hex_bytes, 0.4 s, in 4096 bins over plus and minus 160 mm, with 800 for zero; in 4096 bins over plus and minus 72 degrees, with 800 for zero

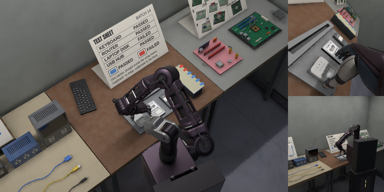R -52 1559 975, 0 100 -1, 77 0 63, 71, tips 13 -3 104, 18 81 105, 4 81 105, -11 81 102, -23 81 90. Base. Camera 2430, -2 82 57, 100 2 0

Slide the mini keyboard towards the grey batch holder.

8038007F98008008001E2800800800800800800800800800800800800800800800801800808
